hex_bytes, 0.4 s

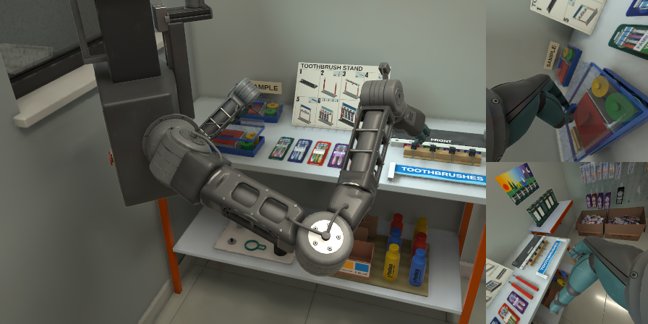R 362 530 1049, -8 65 76, 95 27 -13, 96, tips 15 -12 123, 21 106 124, 4 106 125, -13 107 122. L -71 755 1608, -53 82 21, -37 1 -93, 0, tips 15 -35 124, 16 -57 125, 7 -45 63, -10 -43 56. Base. Camera 871, -3 51 86, 100 6 0

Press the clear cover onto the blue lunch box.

80080080080080080000080080080080080080080080080080080080081280380B800800800FFF800800800800800800800800800800800800800800800
